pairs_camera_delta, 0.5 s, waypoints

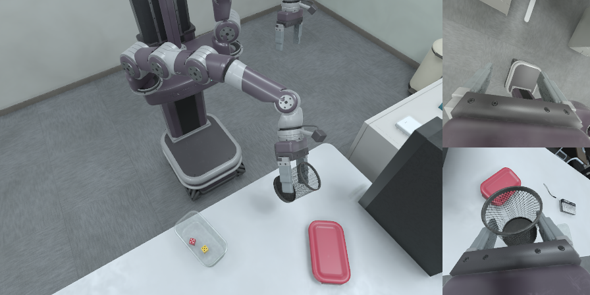R 205 99 774, 13 99 11, -66 17 -73, 81. L 265 -410 1111, 7 79 60, -77 43 -48, 94. Camera 843, -6 -58 -81

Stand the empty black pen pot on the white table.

R: position x=+87 y=-7 z=+29 rotation rx=+1.5 ry=+13.8 rz=-16.4 grip=-6 | L: position x=+0 y=+0 z=+0 rotation rx=+0.0 ry=+0.1 rz=+0.0
